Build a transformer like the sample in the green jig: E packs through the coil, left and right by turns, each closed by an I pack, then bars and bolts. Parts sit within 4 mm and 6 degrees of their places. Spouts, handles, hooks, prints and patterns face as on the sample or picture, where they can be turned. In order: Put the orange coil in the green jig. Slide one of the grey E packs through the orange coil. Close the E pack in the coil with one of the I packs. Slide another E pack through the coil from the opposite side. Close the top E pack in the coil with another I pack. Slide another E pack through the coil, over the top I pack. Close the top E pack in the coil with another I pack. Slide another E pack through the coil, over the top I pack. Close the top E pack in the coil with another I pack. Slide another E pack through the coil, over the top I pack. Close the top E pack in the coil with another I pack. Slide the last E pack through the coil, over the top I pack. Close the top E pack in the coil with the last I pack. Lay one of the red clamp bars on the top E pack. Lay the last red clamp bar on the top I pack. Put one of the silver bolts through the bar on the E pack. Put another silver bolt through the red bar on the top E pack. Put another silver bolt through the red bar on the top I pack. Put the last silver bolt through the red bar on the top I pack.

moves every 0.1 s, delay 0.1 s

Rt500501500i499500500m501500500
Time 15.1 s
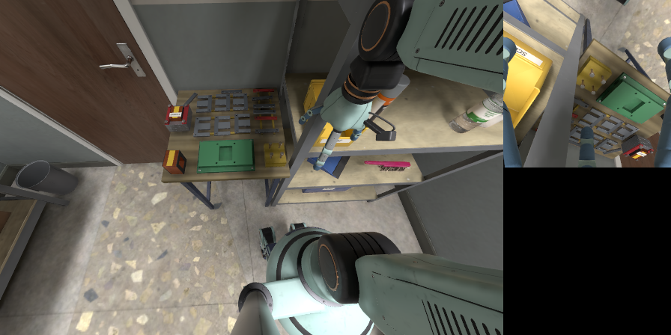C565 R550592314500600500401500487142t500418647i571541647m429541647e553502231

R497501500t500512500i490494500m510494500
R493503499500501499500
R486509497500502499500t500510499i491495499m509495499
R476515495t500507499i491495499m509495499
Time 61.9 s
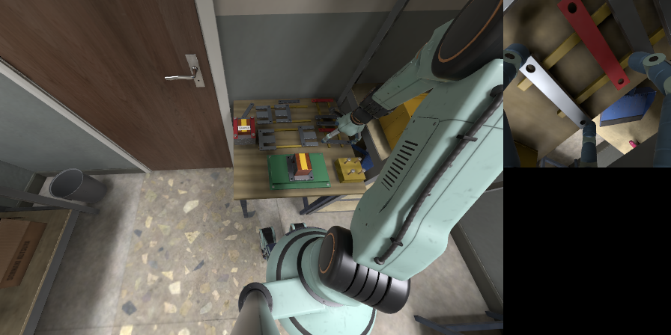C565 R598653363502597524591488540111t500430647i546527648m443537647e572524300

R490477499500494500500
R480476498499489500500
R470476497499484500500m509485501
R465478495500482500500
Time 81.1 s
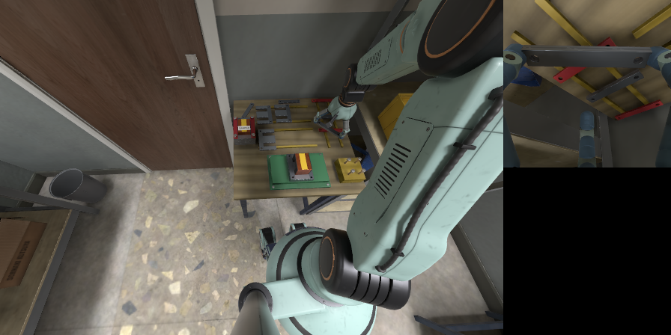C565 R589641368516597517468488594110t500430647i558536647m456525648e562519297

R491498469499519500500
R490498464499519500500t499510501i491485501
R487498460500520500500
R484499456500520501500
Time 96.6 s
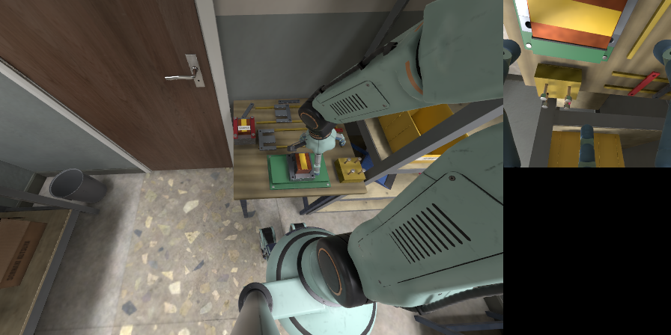C565 R564629329535593511519481596139t500422647i567539647m434538647e550505267

R516497535499481502500
R517503538499481503500
R516508540499481502500
R517512542499480502500
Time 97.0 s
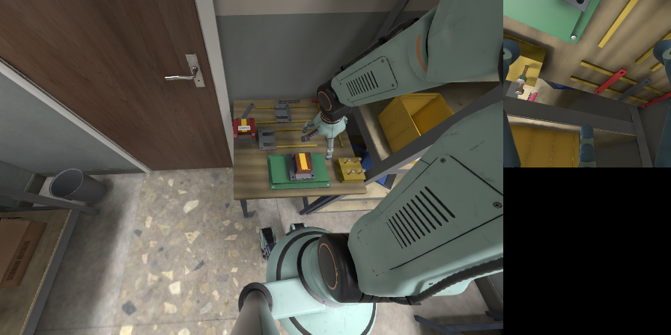C565 R571629344527595518493483598139t500422647i567539647m434538647e552506271

R516515543499480502500
R517516543499481502500
R516516543498481501500
R516516542498480501500
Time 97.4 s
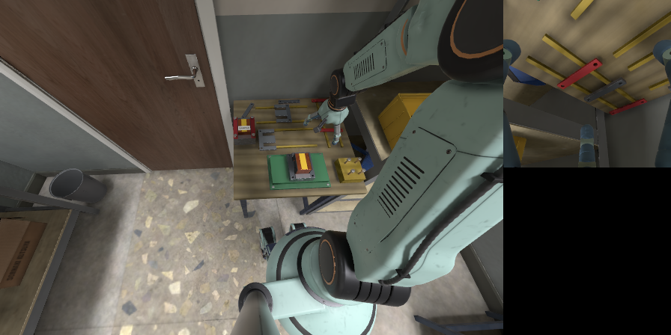C565 R578635362518596522466486593139t500422647i567539647m434538647e556512286

R515516540498480502500
R514515538498481501500
R514514536499481501500
R513512534498481501500
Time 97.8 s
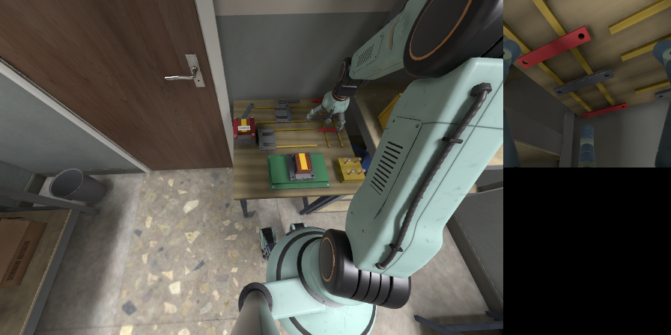C565 R584642380510597522441488580139t500422647i567539647m434538647e561523301

R513510532498480501500
R512509530498480500500
R511507526498482500500
R510505523498484500500
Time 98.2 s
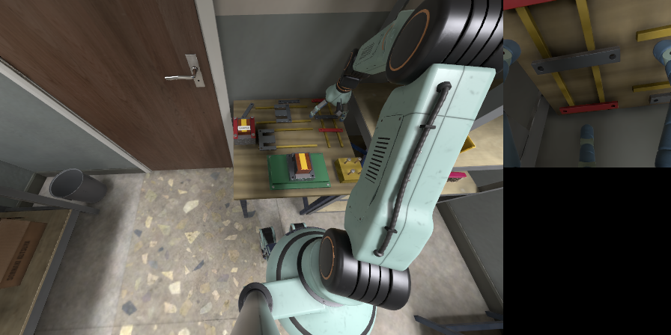C565 R590647393503598519420490560139t500422647i567539647m434538647e567534311

R507503516499488500500
R504502509500492500500
R502500504
hold
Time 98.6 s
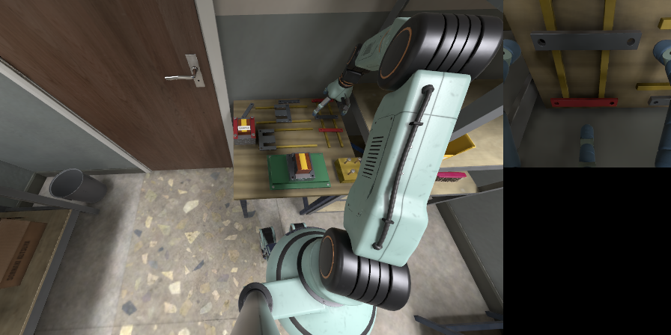C565 R592648399499598518412491546139t500422647i567539647m434538647e570541317

R500500500500500500500
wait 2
R500503500
R500507500
R499511500
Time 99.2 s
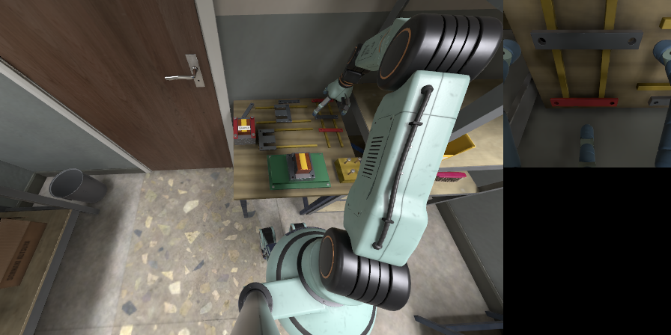C565 R592648399499598518412491546139t500422647i567539647m434538647e570541317

R499513499
R500513499
R500509500t500506500i495497500m505497500
R500505500501500500500t500512500i490494500m510494500
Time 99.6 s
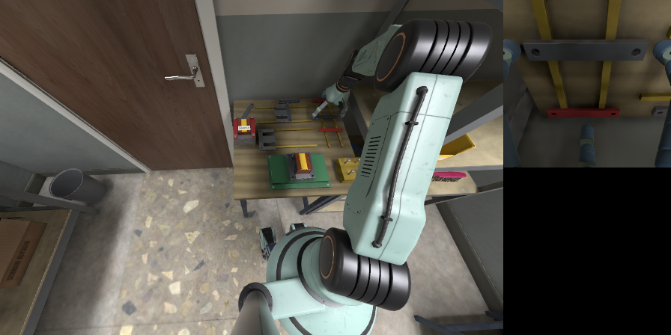C565 R592654399499598518412491546139t500422647i567539647m434538647e571544318

Rt500512500i490494500m510495500
Rt500502500i495497500m509495499
Rt500498501i497496502m500500501
Rt500502502i493493503m503498502
